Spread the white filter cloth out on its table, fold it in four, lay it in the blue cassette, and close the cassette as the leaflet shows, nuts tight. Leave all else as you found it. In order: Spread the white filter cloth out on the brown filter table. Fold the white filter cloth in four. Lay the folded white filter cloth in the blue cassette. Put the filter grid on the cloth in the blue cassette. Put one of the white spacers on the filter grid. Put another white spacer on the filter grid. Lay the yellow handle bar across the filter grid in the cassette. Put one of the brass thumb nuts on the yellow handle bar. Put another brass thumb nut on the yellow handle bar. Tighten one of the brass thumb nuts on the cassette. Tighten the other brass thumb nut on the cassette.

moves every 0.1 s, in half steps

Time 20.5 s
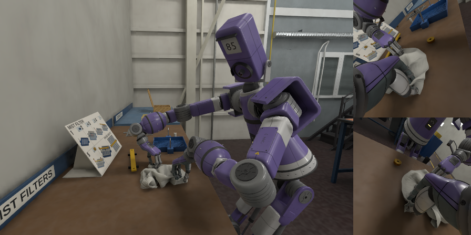C511 R469614477500600500592500461010t515531625i521553626m504559625r488556622e509546508 L506614444500600499571500430013t515469625i521439625m504441625r488443622e549567356

Rt500506500i500493499m500496501r500494500 Lt500494499i500505500m500505500r500506500
Rt500506500i500494499m500496501r500494500 Lt501493499i500505500m500505500r500506500
Rt500507499m500496500r500494499 Lt501494500i500505500m500505500r500506500
Rt500506499m500495500 Li500505500m500505500r500505500
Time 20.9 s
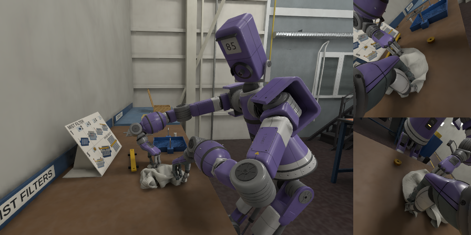C511 R469614477500600500592500461002t515535625i521549625m504554625r487548622e508546508 L506614444500600500571500430001t515462625i521445626m504447625r487451622e549567356

Rt500503499i500498499m500495500 Lt500496500i500505500m500505500
Rm500496500r500499500 Lt500493500i500506500m500505500
Rm500495500 Lt500492499i500507498m500505499
Rt500508498i499496499m499500500 Lt500493498i500505499m500503499
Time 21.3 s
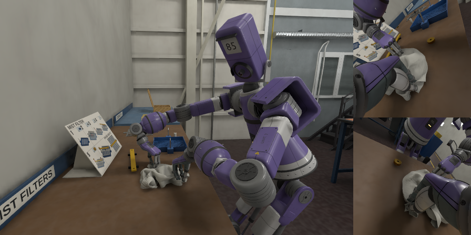C511 R469614477500600500592500461000t515534625i521548625m504548625r488547621e509546508 L506614444499600500571500430000t515462626i521448626m504449627r488453622e549567356

R499500503t501513497i499494498m500500499 L501500497t501487496i500507498m500505498
R499478503t501517495i499492497m500499499 L501478497t501483494i499509497m501507497
R500452500 L499450498t501482494
R500432500 L498432501t501482494
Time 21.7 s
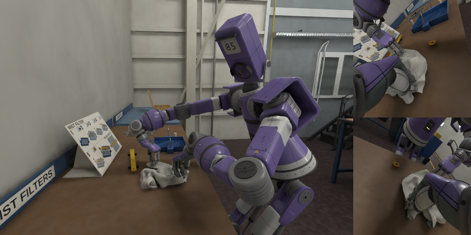C511 R469608477500600500592500461000t515536625i522549625m504548625r488547621e508544511 L506608444500600499571500430000t515462626i521448626m504450627r488453622e548565356

R502436499m500499499 L501438502
R500462500 L500462500
hold
hold
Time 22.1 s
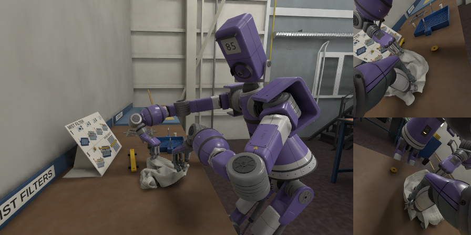C511 R469601477500600500592500461000t515536625i522549625m504548624r488547621e508540514 L506601444500600499571500430000t515462626i521448626m504450627r488453622e546562355

hold
hold
R503482496499508498500 L497482490503502501500
R506460490497516495500 L494460476504502503500
R507432484496526493500e502470533 L490432460506504506500
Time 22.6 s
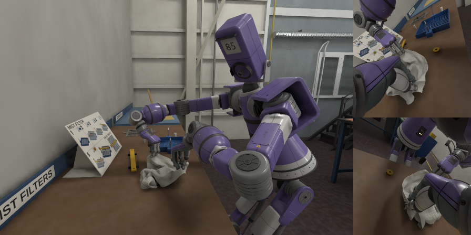C511 R469597476501600499590498456000t515536625i522549625m504548624r488547621e508539516 L505597442499600501570501429000t515462626i521448626m504450627r488453622e547559353

R510416481494532489500e505464538 L489416451508506507500
R512406480492536489500e506464545 L485406444509506509500
R512404480492538489500 L485404444509506509500
R512406480492538489500 L486406446509508509500e538440456
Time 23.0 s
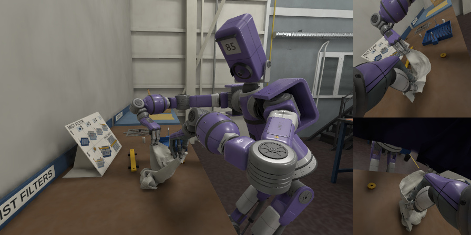C511 R472577471508599493574489434000t515536625i522549625m504549624r488547621e509532524 L502577430493599507567510426000t515462626i521448626m504450627r488453622e552549343

R512400480490538490500 L485402444509508509500e540440460
R512404480489536492500 L486404446511506508500
R513408482488536495500 L485406449511506508500
R513408482486536496500 L485406449510506506500
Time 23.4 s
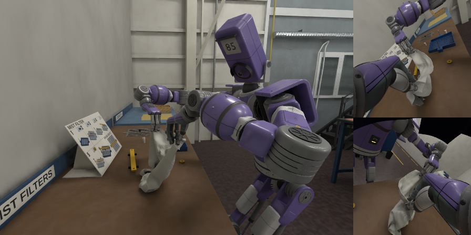C511 R475557467509598483554481418000t515536625i522549625m504549624r488547621e512526533 L499557420487598515562520424000t515462626i521448626m504450627r488453622e560538336

R512408484485538497500e521470546 L486406450510508506500
R511408483485538497500e524466544 L487406452510508506500
R513406482485536497500 L487406452511506508500
R513406482487536498500 L486406450511506508500
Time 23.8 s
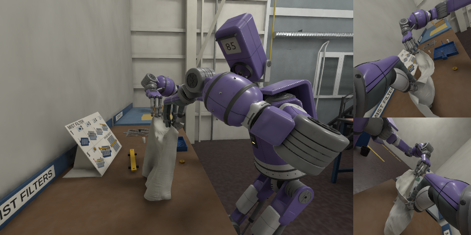C511 R477540463505596473534472410000t515536625i522549625m504549624r488547621e516520542 L497540411484596522557528423000t515462626i521449626m504450627r488453622e565532334

R514408483487536498500 L486408450510506506500
R513402482485538497500e526462531 L486404450510506506500
R512408484485536497500 L488408454510506506500
R512406484486536499500 L487404452511508508500
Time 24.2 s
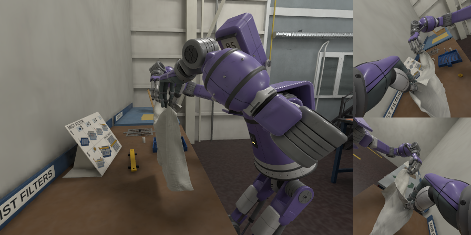C511 R479518459498593462506462408000t514537625i522549625m504549624r488547621e521512548 L494518400480593531552537423000t515462626i521449626m504450627r488453622e563528334

R513410482487536498500 L486408453511508508500
R512404480486536496500e522456511 L485406451511506508500
R514406481486536496500e525446509 L486408450508506507500e467462516
R514406481486538499500 L486406450508506507500
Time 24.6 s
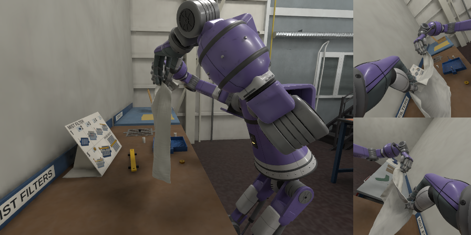C511 R481501455490590457485456412000t514537625i522549625m504549624r488547621e526503550 L491501392478590539546545423000t515462626i521449626m504450627r488453622e557523337

R514410483487534501500 L489410456508506507500
R508442489491522500500 L492444473507504505500
L496478489
hold
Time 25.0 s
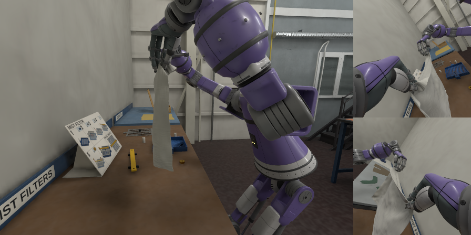C511 R483489452483587453471450418000t514537625i522549625m504549624r488547621e529496550 L489489386476587544542550424000t515462626i521449626m504450626r488453622e552517340

hold
R501500502
hold
hold
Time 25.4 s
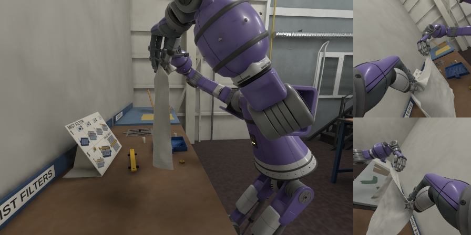C511 R483489453483587453471450418000t514537625i522549625m504549624r488547621e529496550 L489489386476587543542550424000t515462626i521449626m504450626r488453622e552517340

R501500502
hold
hold
hold
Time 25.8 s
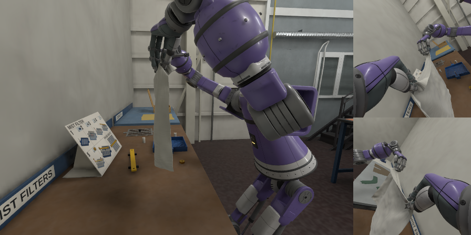C511 R483489453483587453471450418000t514537625i522549625m504549624r488547621e529496550 L489489386476587543542550424000t515462626i521449626m504450626r488453622e552517340

R480510497 L480508497
R459520495500502500500 L459518495500498500500
R432532492e477512479 L432532492500496500500
R415540490500504500500 L414542488
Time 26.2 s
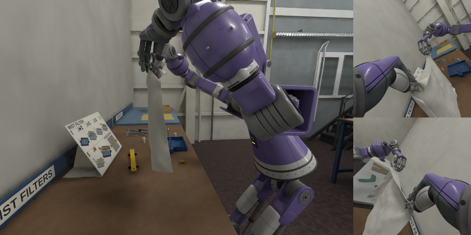C511 R473493452483587453470450419000t514537625i522549625m504549624r488547621e526498548 L480493385475587543543550425000t515462626i521449626m504450626r488453622e549518342

R407544489500504500500 L407544489500496500500
R406546490500504500500 L406546490
R406548490500504500500 L406548488498496501500
R411552492500506500500e470524457 L411552487498496501500
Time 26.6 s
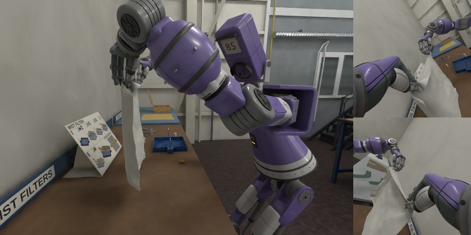C511 R454503450482587454468451419000t514537625i522549625m504549624r488547621e518503539 L460503382475587543545550426000t515462626i521449626m504450626r488453622e539518350

R421562493e472526461 L422560491498496501500
R433570494503504501500e476534465 L432570492497496499500
R447578495e479538475 L446580493495496498500
R460584494504502500500e482536480 L459584495495498498500
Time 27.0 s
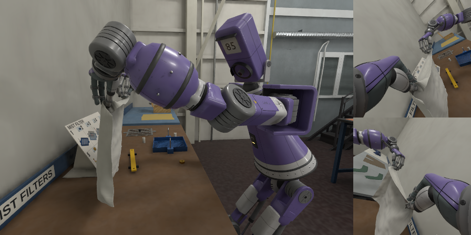C511 R442516449481587455466451419000t514537625i522549625m504549624r488547621e513510531 L448516381475588541547548426000t515462626i521449626m504450626r488453622e532518358

R476592497505500497500e488538491 L475588496495498498500
R490590499506500499500e495538503 L488590500495500498500
R505592502508498498500e501536513 L506592499492500498500
R519590501510496497500e504530516 L520590503490502494500e528552468
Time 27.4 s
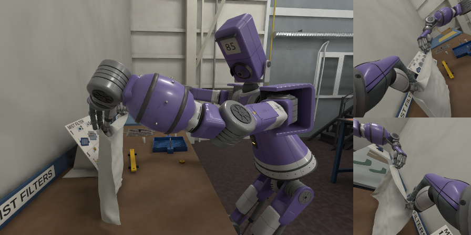C511 R440537448483590460466457417000t514537625i522549625m504549624r488547621e512517531 L446537380476590536548543423000t515462626i521449626m504450626r488453622e532528357

R533586502513496495500 L536586503489504492500
R545580503513494495500 L544580505489504492500
R552580503515494494500 L553580505486504492500
R555578504515494494500 L556576506486504492500
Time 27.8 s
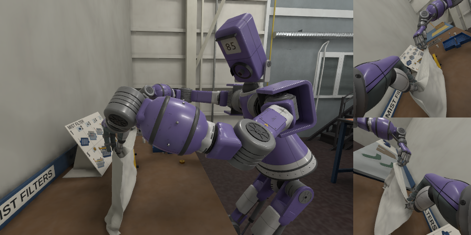C511 R449554449488594468468466412000t514537625i522549625m504549624r488547621e513522536 L455553381482594528548533419000t515462626i521449626m504450626r488453622e541538349

R555574504513494495500e511508524 L556574506489504492500
R557576505513494495500 L556578506489504492500
R557576503515494494500 L556578506486504492500
R557574505515494494500 L557574505486504492500e547514474
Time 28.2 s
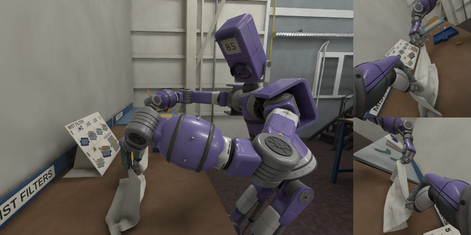C511 R461569450492597477470476408000t514537625i522549625m504549624r488547621e516524541 L467569383488597520547523415000t515462626i521449626m504450626r488453622e551545343

R559572504513492495500 L560572506489504492500e547510474
R565570506513492495500 L563570507489506492500e550508475
R569568505513492495500 L567568506489506492500
R572560506512490498500e507500512 L571560504490506494500
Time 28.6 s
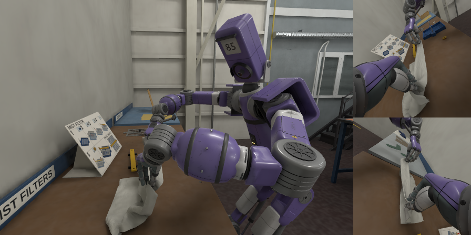C511 R474584451496599486475485404000t514537625i522550625m504549624r488547621e517526544 L480584384493599513545514412000t515462626i521448626m504450626r488453622e561547338

R575558507511490499500e508500511 L575558504491506496500
R576554506510490497500e508502511 L576554506491506496500
R576554506510490497500e507508508 L576552506491508496500
R579558507510490497500e504510507 L578556505490508494500
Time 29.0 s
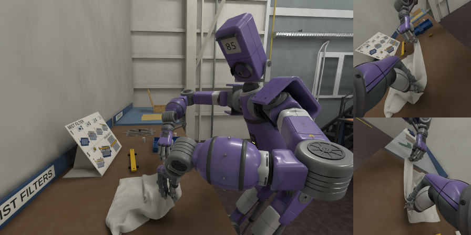C511 R490595453498600492482492402000t514537625i522550625m504549624r488547621e519527546 L496595385496600507541508409000t515462626i521448626m504450626r488453622e573545334

R576552506511490499500 L575552504491506496500
R577552508511488499500 L576552506491506496500
R575552507510488497500 L575552504491508496500
R570550507508488498500 L571548504493508495500
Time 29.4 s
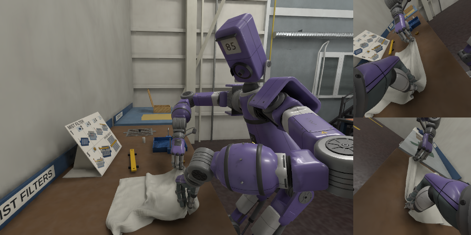C511 R504605454500600498488498401000t514537625i522550626m504549624r488547621e519530547 L510604387499600501537502407000t515462626i521448626m504450626r488453622e582542331

R560540506506488499500 L558540502496508497500
R554534507504488498500 L553534501497508499500
R548530508502488499500e504514503 L548530501498508501500
R545528507500488500500e504514503 L544528501500508500500
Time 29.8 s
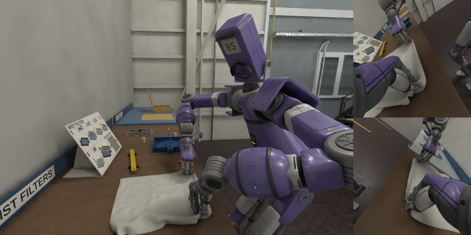C511 R517613455500600500498500400000t514537625i522550626m504549624r488547621e520535547 L523612388500600500531500405000t515462626i521447626m504450626r488453622e587539330

R530518504 L529518498
hold
L500502496
Li499511496
hold
R497504504t502509497i498494498m500502500r499504501 L499502494t501488496i500506498m500501498r499496500
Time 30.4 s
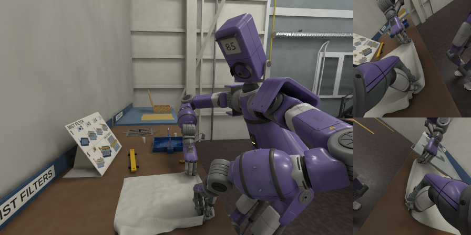C511 R519614455500600500500500400000t514537625i522550626m504549624r488547621e521536547 L526614388500600500530500405000t515461626i521447627m504450626r488453622e589538329

R497506506t501497499i499508501m500513501r499512501 L497504490t500503499i500491501m499489500r499486501
R496506509t501485500i500520500m500522501r499523502 L499504489t500516499i500483500m500476501r500477500
R496504509t501482500i500522500m500518500r500522500 L499502489t499521499i499482498m500482499r499477501
R496504509t500484500i499523498m500513500r501514499 L497502490i499484497m500486499r501487499
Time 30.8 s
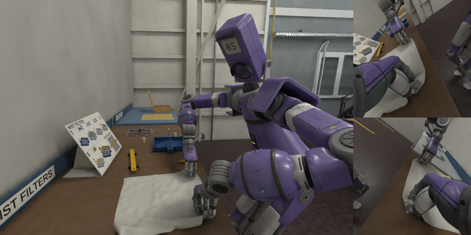C511 R519614457500600500500500400024t515526624i521563626m504568625r486568623e521536548 L526614387500600500530500405026t515473625i521432626m504431626r487431623e589537329

R495504507t500492500i499518497r501507498 L497502490i499489497r501494499
R495504507t500495500i499512497 L498500492t500503500i500497500r501498499
R498502508i500503499r500502500 L501500493i500502501
R498502508i501496501 L501500493
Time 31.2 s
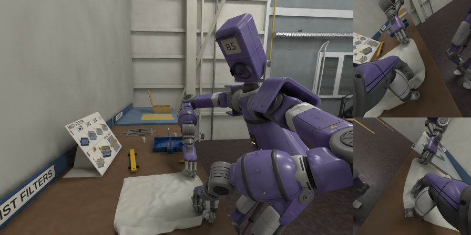C511 R519614458500600500500500400042t515520624i520581623m504574625r487574621e522535549 L526614385500600500530500405042t515481624i521423625m504425625r488426622e589537329

R498502508i501497502 L500500491
R498502508t500509499i500497501m500498500r500497500 L500500491
R498502508t501518497i500493500m500495499 L501500493
Rt502525494i500489499m500493498
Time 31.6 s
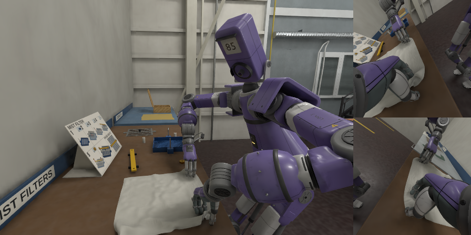C511 R519614460500600500500500400032t515527623i521576625m504572625r487573622e523535551 L526614383500600500530500405041t515481624i521425625m504425625r488425622e590536329

Rt501516496m500494499r500497500
Rt500504500i500496500m500496500r500495500
Rt499495503r500494500
Rt499493503i500501501m500498501r500495500
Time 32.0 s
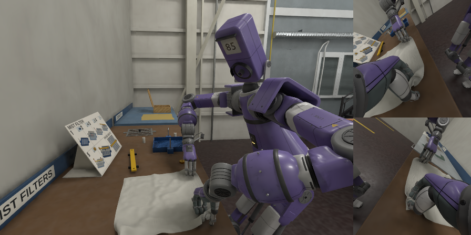C511 R519615460500600500500500400012t516540620i521568624m504566624r487569622e523535551 L526614383500600500530500405041t515481624i521425625m504425625r488425622e590536329

Rt499494502r500496500
R498502501r500497500
R497502499t500497501m500499500
Ri500502500
Rt500498501r500499500
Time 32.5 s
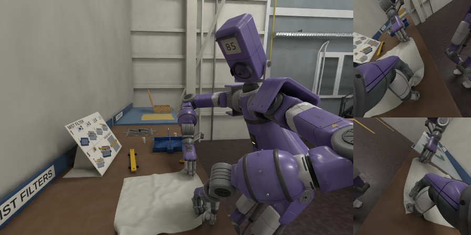C511 R519614460500600500500500400018t516533623i521568625m504565625r487563622e523535551 L526614383500600500530500405041t515481624i521425625m504425625r488425622e590536329

Rt500498501
hold
R498498501t499497501 L500496500t500504500i500496500m500496500r500496500
R498486501t499492501i500503501m500504501r500505500 L500486500
R498470501t499486501i500507501m500510501r500512500 L497470499m500497500
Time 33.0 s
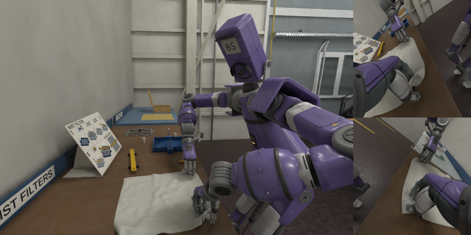C511 R518613460500600500500500400026t515528624i521571625m504567625r487565622e523534551 L526612383500600500530500405047t515484624i521422625m504422625r487422622e590535329

R494450501t500485500i500508500m500513500r500515500 L495454498
R485444501500504500500r500511500 L489448497500498500500
R476452502500516500500e505470509 L481454494500488500500
R471468502500528500500 L473464492500478500500
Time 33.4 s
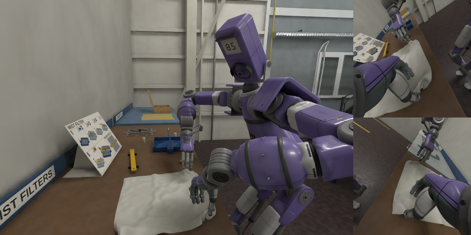C511 R515603460500600500493500400047t515516624i521578625m504578625r487578622e524528553 L523603382500600500535500406048t515485624i521422625m504421625r487422622e591532329

R468478504500536500500 L469474490500470500500
R462478505500540500500 L464476488500466500500
R460480506500538500500 L461480487500464500500
R457480505500538500500 L458480486500464500500
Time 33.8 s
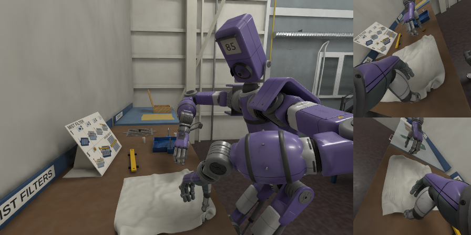C511 R507598461500600500466500406048t515515624i521578625m504578625r487579622e525528555 L516598380500600499556499417048t515485624i521422625m504421625r487422622e591531328

R457482505500538500500 L457480487500464500500
R457480505501540502500 L457480487500464500500
R455480506501540502500 L457480487500464500500
R455480504500538500500e493494492 L458480486499466503500
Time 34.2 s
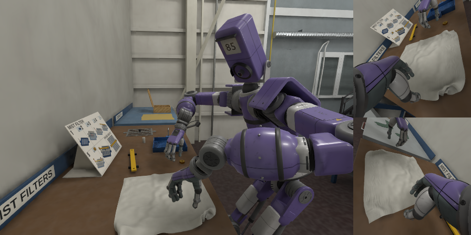C511 R498594462500600500441500419048t515515624i521578625m504578625r487579622e525529555 L507594377501600500575499434048t515485624i521422625m504421625r487422622e589532329

R457482505500538500500e491494487 L457480485499466503500
R455480506501540502500e489494488 L456480486500464500500
R457482505500538500500e488498486 L458482486500464500500
R455480504500538500500e486494483 L457478487500464500500
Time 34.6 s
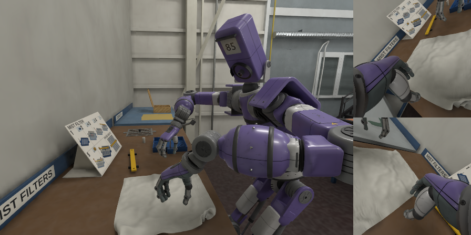C511 R489590463501600500422500438048t515515624i521578625m504578625r487579622e523528552 L498590374500600500589500455048t515485624i521422625m504421625r487422622e586536329

R457480505501538502500 L458478486498464501500
R462484505501536502500 L462482489498468501500
R477490504 L477492492501482502500
R492496502500506500500 L492496498501494502500
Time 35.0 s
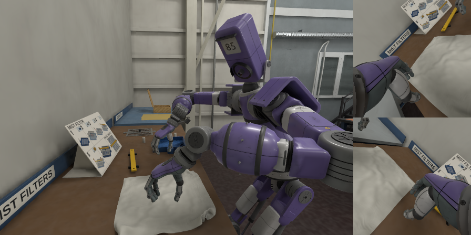C511 R483588464500600500411500454048t515515624i521578625m504578625r487579622e521527549 L492587372500600500596500472048t515485624i521422625m504421625r487422622e581539330

hold
hold
hold
L516510507t500498500i500501500m500502500r500501500
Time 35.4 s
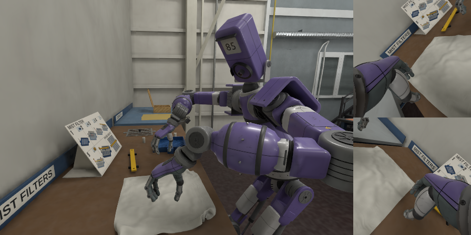C511 R483587464500600500411500454048t515515624i521578625m504578625r487579622e521527549 L492587372500600500596500472048t515485624i521422625m504421625r487422622e581539330

L535522515499498498500t500494500i500505500m500505500r500505500
R502500499 L559536525499496498500m500505500
L572542531500494500500t500495500i500505500m500505500r500505500
L578548535500494500500t500496500i500505500m500505500r500505500
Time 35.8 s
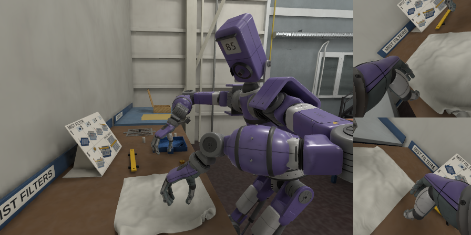C511 R483588464500600500411500454048t515515624i521578625m504578625r487579622e521527549 L502593377500600499597500474037t515479624i521427625m504427625r488426622e587535329

L581548535502494499500
L581552535502494499500t501492498i500505499m500503499
L578554535502494499500t500499500i500501500m500501500
L563560527t501493499i500504499m500503499
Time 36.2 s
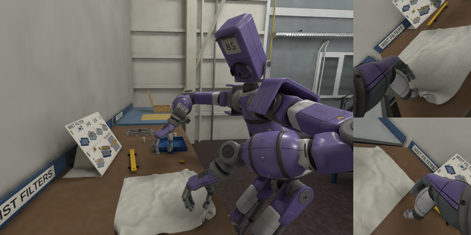C511 R483588464500600500411500454048t515515624i521578625m504578625r487579622e521527549 L518604384500600500598500478027t515473623i521432625m504431625r488430622e593530328

L545562519500498500500t501484496i500510498m500506499
L521554509t500502500i500499500m500499500
L506538503t499508502
L500520500
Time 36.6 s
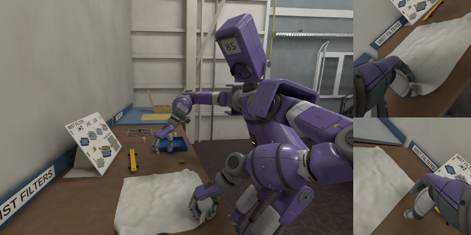C511 R483588464500600500411500454048t515515624i521578625m504578625r487579622e521527549 L524615386500600500598500479025t515473624i521433625m504432625r488430622e593535329

L500506500
Li501498501
Lt500504501
Lt500507501i501495501m501497501r500497500
L504504498t500514500i500488500m500491500r500492500
L505504497t501521500i500481500m500486500r500487500
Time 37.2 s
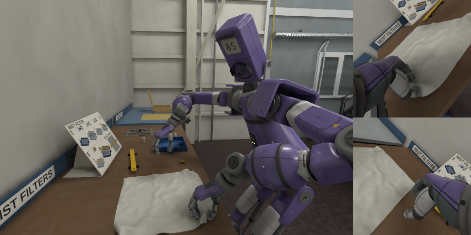C511 R483588464500600500411500454048t515515624i521578625m504578625r487579622e521527549 L524614386500600500598500479035t515478624i521428625m504428625r488427622e593535329

L508504498t501526499i500475499m500480500r500485500
L508504498t501523498i500478498m500482499r500488500
L505504497t501516497i500485498m500486499
L505504497t500507498i500499500m500490500
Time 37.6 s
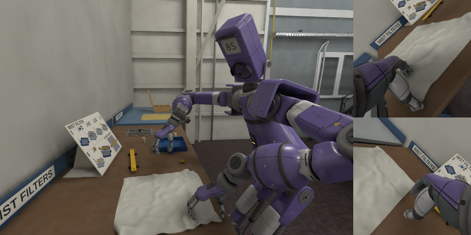C511 R483588464500600500411500454048t515515624i521578625m504578625r487579622e521527549 L526615386500600500598500479087t516506623i521401624m504407624r487411622e594534329

L507502496t500485502i500512502m500504501r500503500
L508502498t501465502i499523502m500513501r500504500
L508502498t499491502i500505501m500506501r500499500
L508504498t500489500i500508500m500504500r500502500
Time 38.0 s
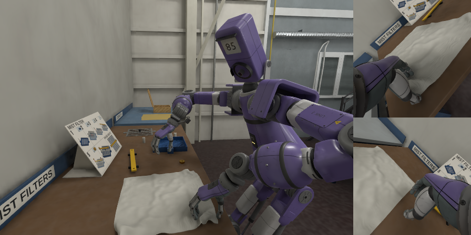C511 R483587464500600500411500454048t515515624i521578625m504578625r487579622e521527549 L527614386500600500598500479056t516486625i521416626m504414625r487413622e594532329

L508504498t501479496i500515498m500507499r500506500
L508504498t501481497i500514499
L508504498t500488498i500511499m500509500r500509500
L507504496t500499500i500507499m500508500r500512500
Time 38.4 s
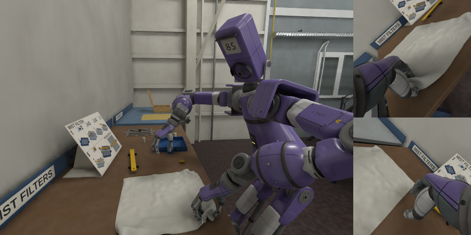C511 R483588464500600500411500454048t515515624i521578625m504578625r487579622e521527549 L528615386500600500598500479031t516470622i521427625m504420624r488419622e595531328

L505504497t499503501i500505500r500511500
Lt499504501m500504500r500508500
Lr500505500
Lt500503501m500502501r500504500
